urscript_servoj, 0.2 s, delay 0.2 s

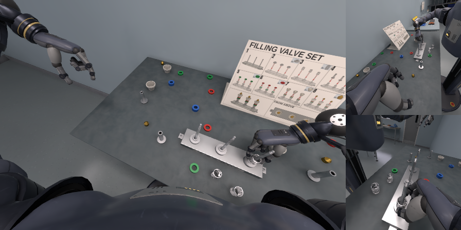R joints 96 100 -111 129 125 -69 -44, 243 -285 66, -43 16 -89, 34 94 0, 14, tips 14 27 124, 15 68 125, 6 45 62, -10 43 56, -22 42 51. L joints 73 67 -48 88 128 -105 -27, 425 330 243, -43 -15 -89, -34 94 0, 37, tips 15 -11 124, 15 -82 126, 6 -44 74, -10 -40 66, -21 -39 60. Torso joints 685. Base. Camera 121 4 504, 55 3 -83, 6 -100 0
servoj([1.6759, 1.7520, -1.9341, 2.2530, 2.1866, -1.2106, -0.7699]) # right
rq_move(217) # right
set_thumb([0.014, 0.027, 0.124]) # right
set_index([0.015, 0.068, 0.125]) # right
set_middle([0.006, 0.045, 0.062]) # right
set_ring([-0.010, 0.043, 0.056]) # right
set_little([-0.022, 0.042, 0.051]) # right
servoj([1.2740, 1.1679, -0.8335, 1.5305, 2.2344, -1.8303, -0.4798]) # left
rq_move(157) # left
set_thumb([0.015, -0.011, 0.124]) # left
set_index([0.015, -0.082, 0.126]) # left
set_middle([0.006, -0.044, 0.074]) # left
set_ring([-0.010, -0.040, 0.066]) # left
set_little([-0.021, -0.039, 0.060]) # left
set_torso([0.685])
set_base([0.000, 0.000, 0.0000])

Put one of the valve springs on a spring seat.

servoj([1.6762, 1.7540, -1.9330, 2.2543, 2.1836, -1.2091, -0.7698]) # right
rq_move(198) # right
set_thumb([0.014, 0.022, 0.124]) # right
set_index([0.015, 0.073, 0.125]) # right
set_middle([0.007, 0.045, 0.062]) # right
set_middle([0.006, -0.043, 0.074]) # left
set_ring([-0.010, -0.040, 0.065]) # left
set_base([0.000, 0.000, -0.0001])
